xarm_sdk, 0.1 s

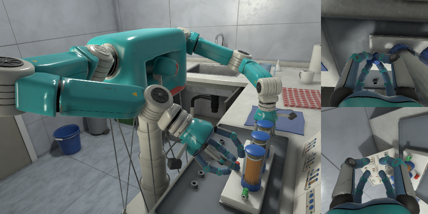R 504 -328 258, 80 18 -57, -41 86 -30, 33, tips 0 -23 123, 23 0 123, 0 23 123, -23 0 123. L 508 108 81, 4 2 -100, 76 -65 2, 17, tips 0 14 122, 15 0 123, 0 -16 122, -15 0 123. Base. Camera 603 -714 566, -54 74 -40, 82 56 -7
right.set_servo_cartesian([503.9, -327.7, 258.0, -152.5, 50.2, -132.9])
right.set_gripper_position(222)
right.move_thumb(0.0, -22.9, 123.1)
right.move_index(22.8, 0.0, 122.7)
right.move_middle(0.0, 23.5, 123.4)
right.move_ring(-23.1, 0.0, 123.2)
left.set_servo_cartesian([508.0, 108.4, 80.8, 179.0, -2.0, 49.2])
left.set_gripper_position(113)
left.move_thumb(0.0, 14.0, 122.0)
left.move_index(14.5, 0.0, 122.7)
left.move_middle(0.0, -16.1, 122.4)
left.move_ring(-15.3, 0.0, 122.8)
base.move(0.0, 0.0, 0.0)

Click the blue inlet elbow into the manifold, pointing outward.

right.set_gripper_position(223)
right.move_thumb(0.0, -22.8, 123.0)
right.move_index(22.6, 0.0, 122.5)
right.move_middle(0.0, 23.4, 123.4)
right.move_ring(-23.1, 0.0, 123.5)
left.set_servo_cartesian([508.0, 108.1, 80.8, 178.9, -2.0, 49.2])
left.set_gripper_position(12)
left.move_thumb(0.0, -1.0, 113.0)
left.move_index(-9.4, -1.0, 108.7)
left.move_middle(-1.0, 8.9, 106.5)
left.move_ring(9.7, -1.0, 106.8)
